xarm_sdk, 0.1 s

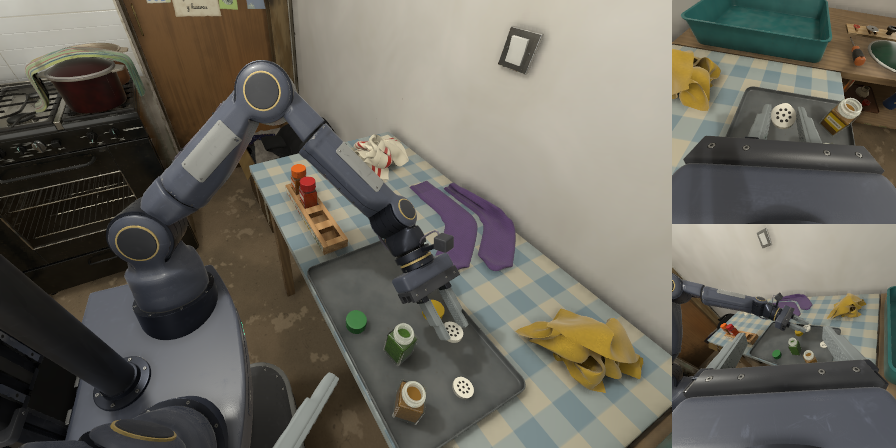R 319 -266 1166, 71 65 -28, 60 -76 -24, 110. L 549 -118 938, 20 -83 -53, -97 -23 0, 36. Base. Camera 264 -300 1453, 23 67 -70, 95 -32 1
right.set_servo_cartesian([319.1, -265.7, 1166.2, -138.8, -68.4, -1.0])
right.set_gripper_position(850)
left.set_servo_cartesian([549.4, -118.4, 938.1, 179.8, -58.2, -76.2])
left.set_gripper_position(275)
base.move(0.0, 0.0, 0.0)

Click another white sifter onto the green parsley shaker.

right.set_servo_cartesian([319.2, -265.7, 1166.2, -139.0, -68.4, -0.9])
left.set_servo_cartesian([511.4, -75.1, 949.9, 179.9, -60.7, -79.3])
left.set_gripper_position(200)
base.move(-0.2, -0.1, 0.0)
